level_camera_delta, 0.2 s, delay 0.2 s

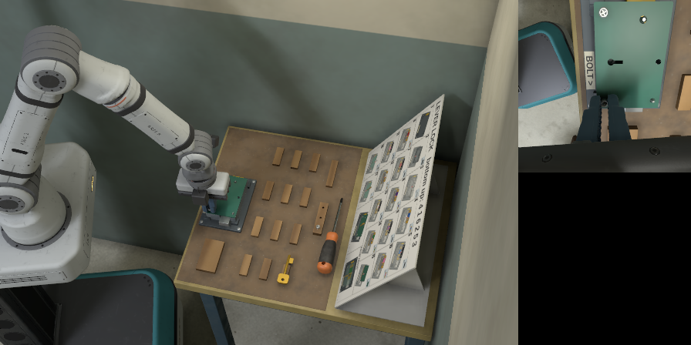R -238 1493 910, 0 100 0, 98 0 -18, 7. Base. Camera 1544, -7 83 55, 100 8 0

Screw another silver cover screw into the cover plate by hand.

R500500500500603500497 B500500500
